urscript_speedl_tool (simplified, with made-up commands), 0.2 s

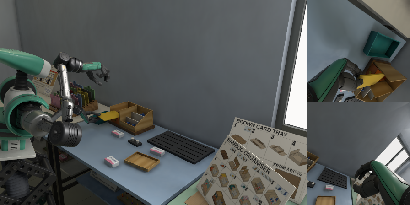R -240 350 1291, 43 87 26, 74 -50 45, 18, tips 15 30 124, 24 63 125, 7 63 125, -10 41 66, -21 39 59. L -379 745 1812, 94 3 33, 7 -99 -9, 0, tips 15 -40 125, 23 -54 125, 7 -54 126, -10 -43 56, -22 -41 51. Base. Camera 1605, 0 33 94, 100 -1 0

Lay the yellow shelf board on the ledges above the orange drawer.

right: speedl(in_tool([0.000, 0.000, 0.000, 0.00, 0.00, 0.00]), a=5)
right: rq_move(206)
right: set_thumb([0.000, 0.000, 0.000])
right: set_index([0.000, 0.000, 0.000])
right: set_middle([0.000, 0.000, 0.000])
right: set_ring([0.000, 0.000, 0.000])
right: set_little([0.000, 0.000, 0.000])
left: speedl(in_tool([0.009, -0.035, 0.029, -0.17, 0.00, -0.29]), a=5)
left: rq_move(254)
left: set_thumb([0.000, 0.000, 0.000])
left: set_index([0.000, 0.000, 0.000])
left: set_middle([0.000, 0.000, 0.000])
left: set_ring([0.000, 0.000, 0.000])
left: set_little([0.000, 0.000, 0.000])
set_base([0.000, 0.000, 0.00])
